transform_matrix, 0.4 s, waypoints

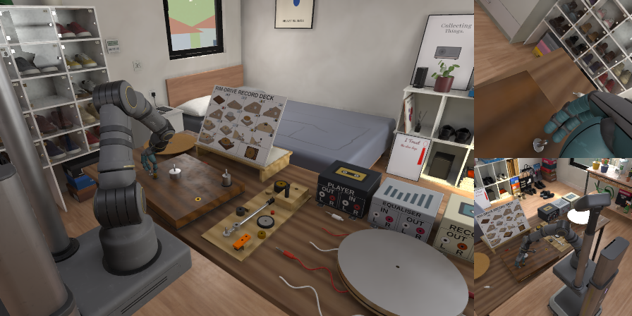R 355 355 867, 1 -1 -100, -8 100 -1, 32, tips 12 17 104, 18 62 105, 3 61 105. Base. Camera -183 -587 1417, 67 59 -44, 65 -76 -2
matrix: -0.997 -0.083 0.005 0.355 -0.083 0.996 -0.012 0.355 -0.004 -0.012 -1.000 0.867; gripper: 0.032; thumb: 0.012 0.017 0.104; index: 0.018 0.062 0.105; middle: 0.003 0.061 0.105
base: 0.000 0.000 0.000

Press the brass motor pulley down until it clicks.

matrix: -0.996 -0.086 -0.001 0.354 -0.086 0.996 -0.001 0.355 0.001 -0.001 -1.000 0.864; gripper: 0.040; thumb: 0.014 0.010 0.105; index: 0.018 0.069 0.105; middle: 0.003 0.068 0.105
base: 0.000 0.000 -0.001
